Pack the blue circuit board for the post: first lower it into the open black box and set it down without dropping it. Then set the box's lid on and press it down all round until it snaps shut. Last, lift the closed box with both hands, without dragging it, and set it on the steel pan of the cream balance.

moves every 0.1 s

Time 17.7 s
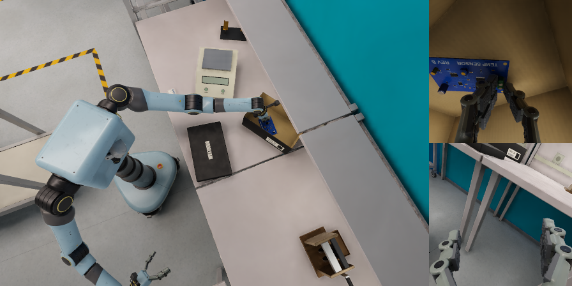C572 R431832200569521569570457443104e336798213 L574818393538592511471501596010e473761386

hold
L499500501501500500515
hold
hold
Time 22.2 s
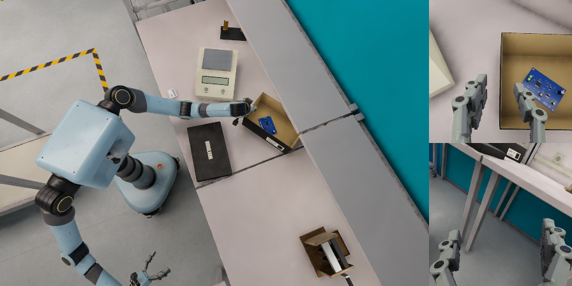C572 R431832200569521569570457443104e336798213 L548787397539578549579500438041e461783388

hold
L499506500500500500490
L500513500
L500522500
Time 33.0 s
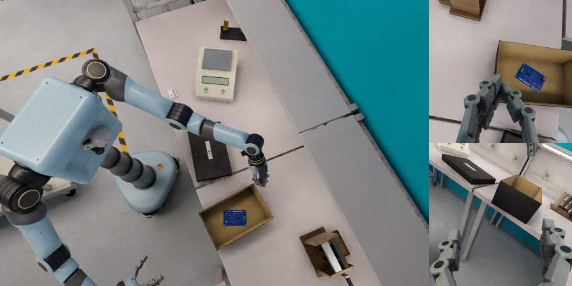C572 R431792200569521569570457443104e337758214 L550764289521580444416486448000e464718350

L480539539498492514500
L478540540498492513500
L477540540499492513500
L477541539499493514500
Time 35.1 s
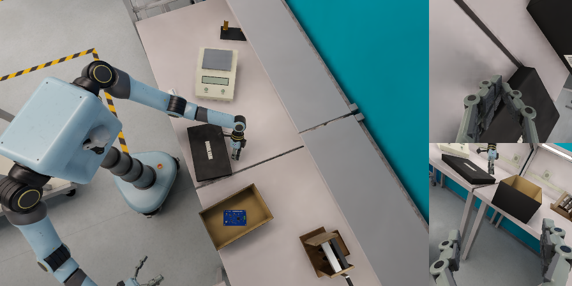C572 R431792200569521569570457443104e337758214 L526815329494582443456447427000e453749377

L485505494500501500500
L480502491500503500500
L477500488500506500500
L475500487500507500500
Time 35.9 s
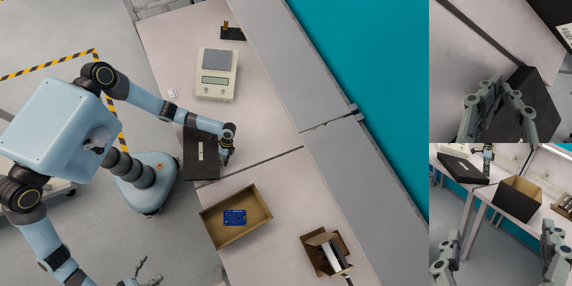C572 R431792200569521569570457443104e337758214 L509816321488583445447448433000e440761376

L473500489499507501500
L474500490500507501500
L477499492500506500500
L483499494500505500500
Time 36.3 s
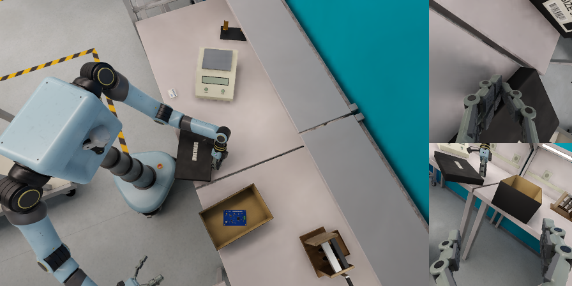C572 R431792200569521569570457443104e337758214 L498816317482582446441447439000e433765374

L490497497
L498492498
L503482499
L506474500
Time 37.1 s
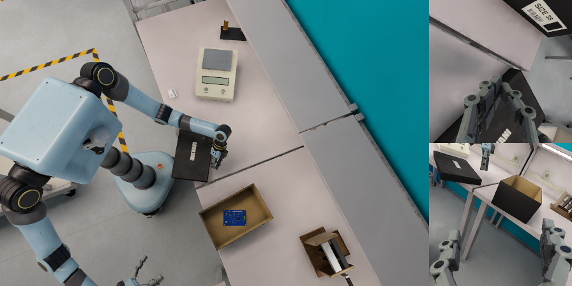C572 R431792200569521569570457443104e337758214 L498805316481582447440447440000e435765374

hold
hold
hold
R500501506502500503460 L502496509499499503500
R501503513504499507460 L505492521498496508500
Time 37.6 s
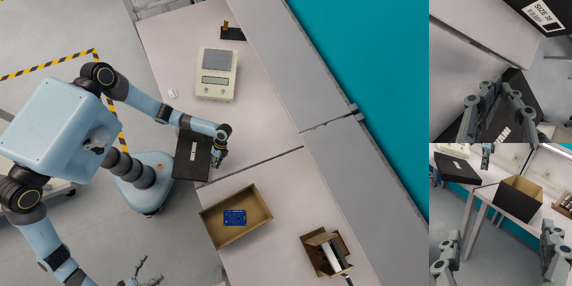C572 R431792201568522570571460443101e337758214 L498804318479582446442445440000e435764375

R503506525507498513460 L510486539496492513500
R504508533510498517460 L513483553495488516500
R505510539511498520469 L514482564494485517500
R505510541512498521500 L512482567493483517500
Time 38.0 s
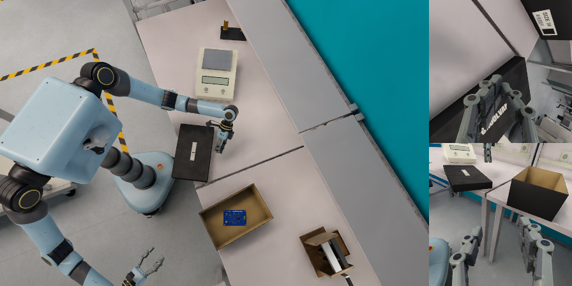C572 R433796214560528575580486441052e337761219 L503798339473572436466431436000e441760391

R505510541512498521500 L508483568491481517500
R505510540512499521500 L505483568489479517500
R506510540512499521500 L503481569486478516500
R506510541512499521500 L502479568485477516500
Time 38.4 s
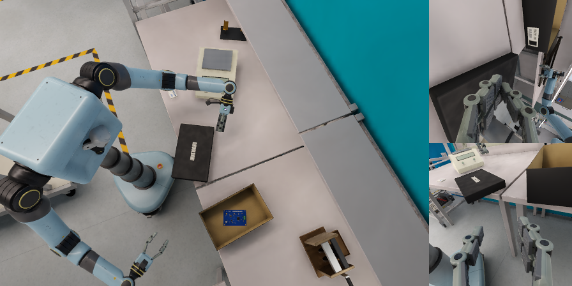C572 R435800230550531581580520443052e340767227 L505790366479555419500417444000e439753415

R506510541511499520500 L504477568485477515500
R505510540511498520500 L506476567485477514500
R505509540511498519500 L510475567487477511500
R506509540511498519500 L512477567490477510500
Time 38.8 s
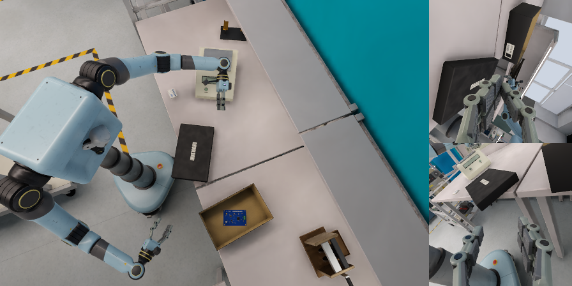C572 R437804247540530587571549450052e346771236 L508780392499536407530411465000e432744434

R507509540511499519500 L514479568494477508500
R507509540511499520500 L515481568497478507500
R507509540512498520500 L515485569502479506500
R508508540512498520500 L514488570506480506500
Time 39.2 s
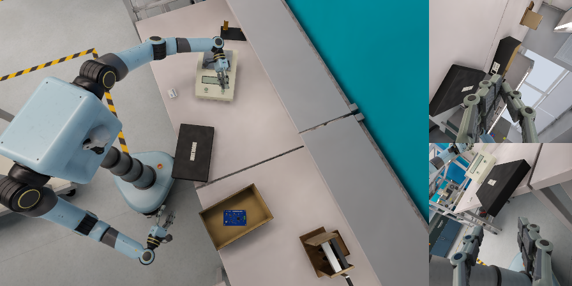C572 R440808263530526592555574461052e354774246 L514773420523535409547415478000e429732446

R510508539511498520500 L511494572511481506500
R510508539511498520500 L507499573516483507500
R511508539511498521500 L502504574521485508500
R512507539511498523500 L497508574524487510500
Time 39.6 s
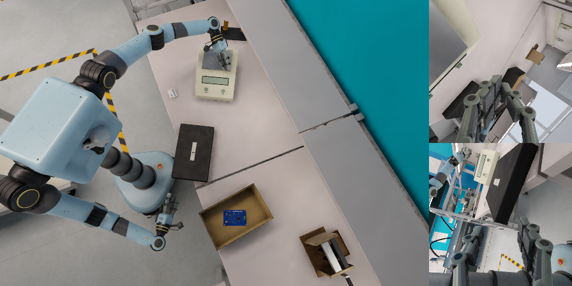C572 R444811279521518596531592476052e363774255 L516773448537557427561425472000e428721452

R513506538510498524500 L491511574527488511500
R514505535509497523500 L487512574529489513500
R511504528507498519500 L482512574531491514500
R508503520505498514500 L479509572531492514500
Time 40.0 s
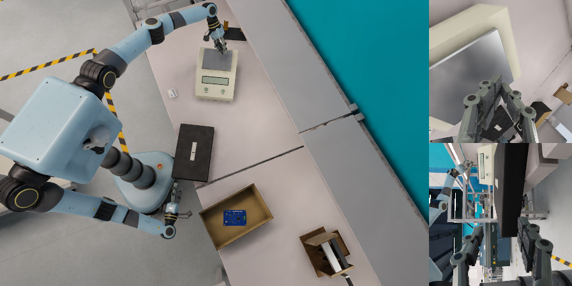C572 R449813291514512598506599487052e375770261 L512776474534582455575447459000e429714454

R503501510502499508500 L475506570530493514500
R501499503 L475502566529494513500
L479500552523495511500
L485499535516497508500
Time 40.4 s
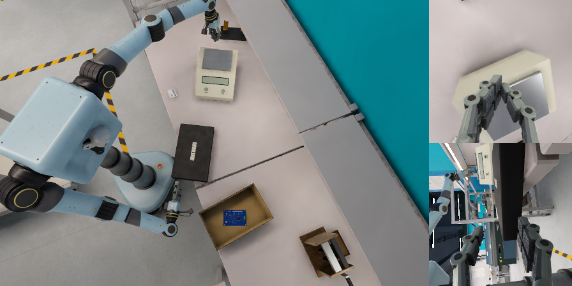C572 R450814294512511599499599489052e377769261 L502777501520598493585479452000e430710454

L492500518509498504500
R500500500
hold
hold
hold
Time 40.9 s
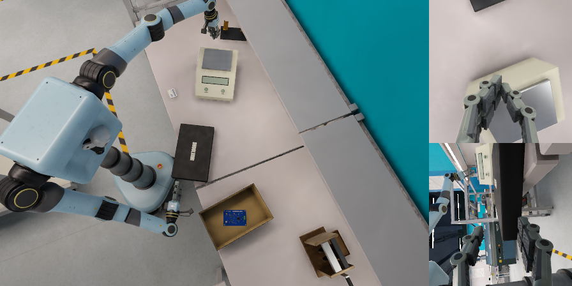C572 R450814294512511599499599489052e377770261 L501777504518598499586484452000e430709454

hold
hold
hold
L500500499
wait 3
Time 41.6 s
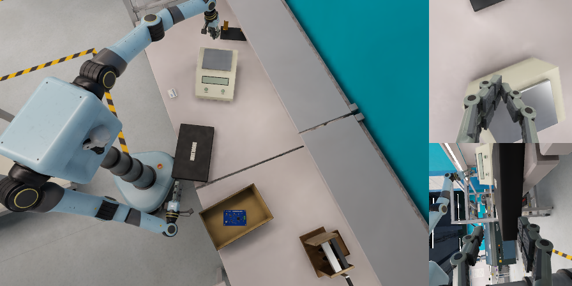C572 R450814294512511599499599489052e377770261 L501778503518598499586484452000e430709454

R501500503
R502501507
R504501512
R504501515
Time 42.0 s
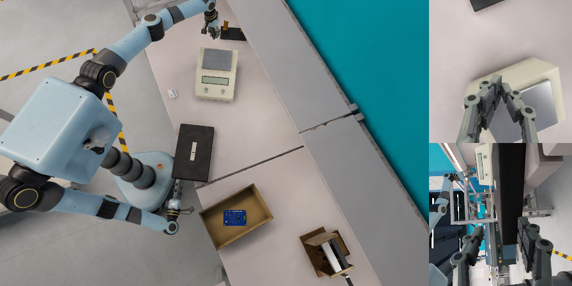C572 R451814297512511599499599489052e378769263 L501777503518598499586484452000e430709454

R503500514
R502500512 L499500500
R501500509
R501500508
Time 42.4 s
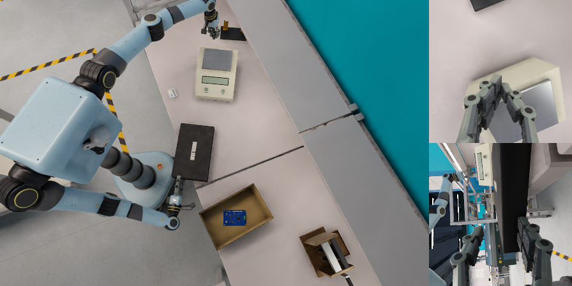C572 R452814302512511599499599489052e378769266 L501778503518598499586484452000e430709454

R501500506
R501500505
hold
hold
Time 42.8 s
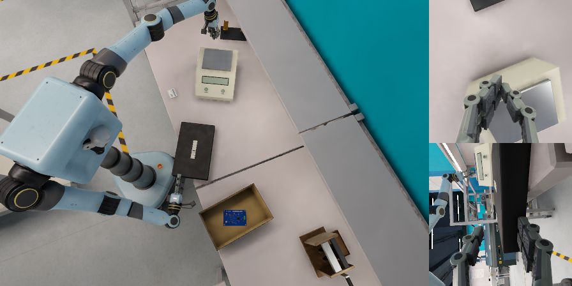C572 R452814303512511599499599489052e379769267 L501778503518598499586484452000e430709454

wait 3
R499503500
R499506500
R500510499
R500511499
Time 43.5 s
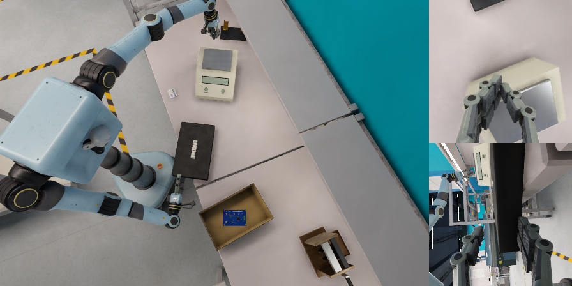C572 R452817304512511599499599489052e380768266 L501778503518598499586484452000e430709454

R500509500
R500506502
R501502502
R500501502
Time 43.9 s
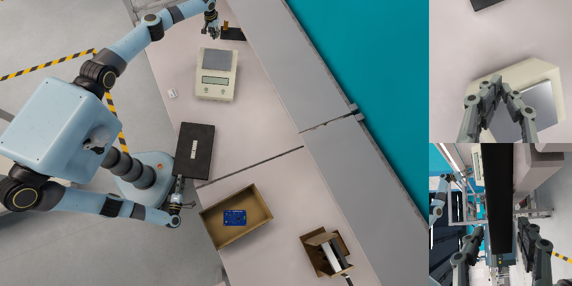C572 R452820304512511599499599489052e383767264 L501778503518598499586484452000e430709454

R500500501
hold
hold
R500500500500500500473
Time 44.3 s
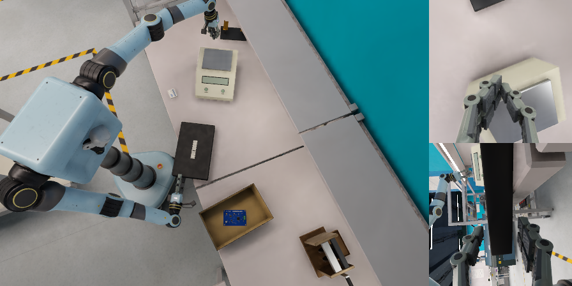C572 R452820304512511599499599489052e383767265 L501778503518598499586484452000e430709454

hold
hold
hold
hold
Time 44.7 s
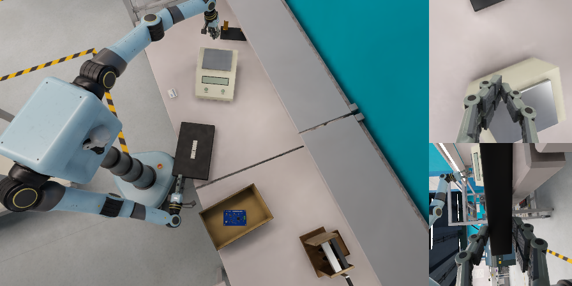C572 R452820304512511599499599489035e383766265 L501778503518598499586484452000e430709454

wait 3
R499497500
R499493500
R499487500
R500481499
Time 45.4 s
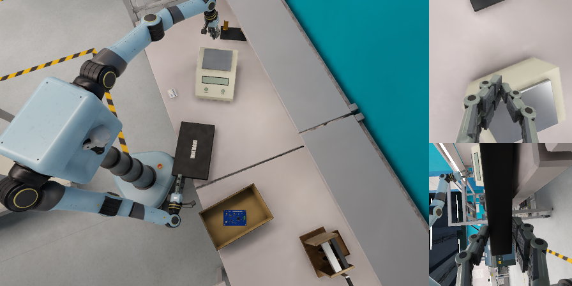C572 R452817304512512599499599489035e380768266 L501778503518598499586484452000e430709454

R499475496501501499500
R500470491502503499500
R499465484502504499500
R499462478502505499500
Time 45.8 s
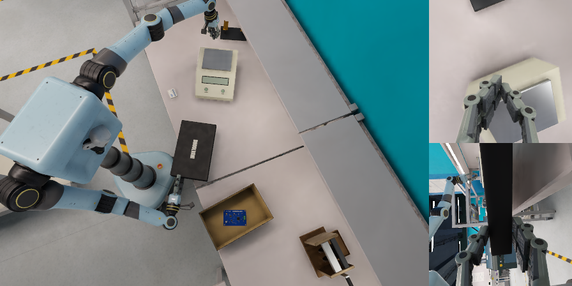C572 R452806301516511598499599489035e373772269 L501778503518598499586484452000e430709454

R500461473502507499500
R502461469502508499500
R508462466501510500500
R514465465501512500500
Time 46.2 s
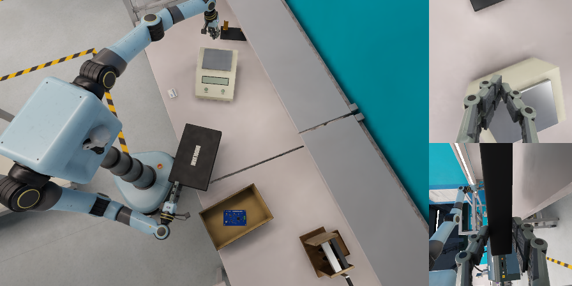C572 R453791289526511596498599490035e365775265 L501778503518598499586484452000e430709454

R520471465501515500500
R524476465501517500500
R527480465500518500500
R528484466500519500500
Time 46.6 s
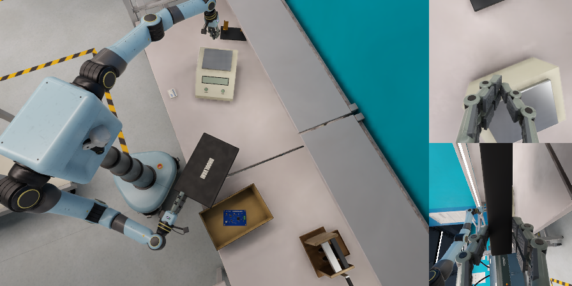C572 R462781276546511588496599490035e363775258 L501778503518598499586484452000e430709454

R528487468500519500500
R527489469500519500500
R527490469500519501500
R526492469500519502500
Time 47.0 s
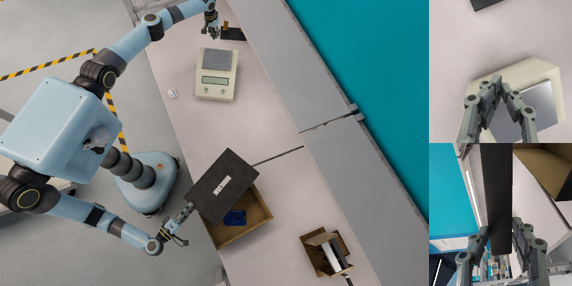C572 R473776263567511573492599492035e362774254 L501778503518598499586484452000e430709454

R525492468501518504500
R524493468502518505500
R522495470503516506500
R519498474503514506500
